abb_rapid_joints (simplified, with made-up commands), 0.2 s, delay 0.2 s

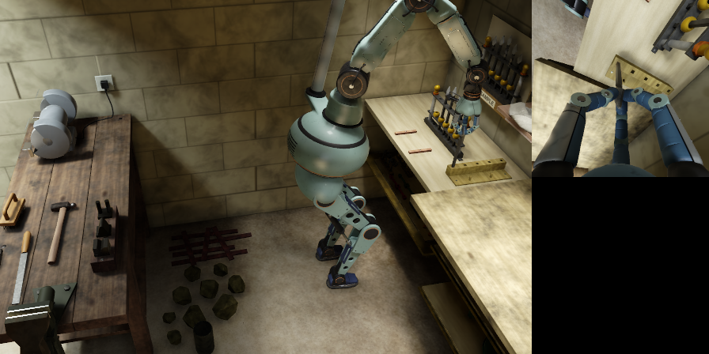R joints 26 15 118 9 36 -31, 369 -183 916, 5 0 -100, 100 -2 5, 4, tips 0 -11 146, 7 6 145, -7 6 144. Torso joints 242. Base. Camera -709 -1612 1963, 16 77 -62, 98 -20 0
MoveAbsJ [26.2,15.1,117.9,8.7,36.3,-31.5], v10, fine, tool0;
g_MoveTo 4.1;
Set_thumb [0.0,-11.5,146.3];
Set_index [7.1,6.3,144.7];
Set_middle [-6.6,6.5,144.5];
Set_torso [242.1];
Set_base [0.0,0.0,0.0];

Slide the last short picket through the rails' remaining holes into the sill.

MoveAbsJ [24.6,10.3,116.3,7.4,42.7,-28.2], v150, fine, tool0;
g_MoveTo 0.0;
Set_thumb [0.0,4.9,136.9];
Set_index [-5.9,-7.8,133.7];
Set_middle [6.0,-5.8,134.5];
Set_base [0.1,0.0,0.0];
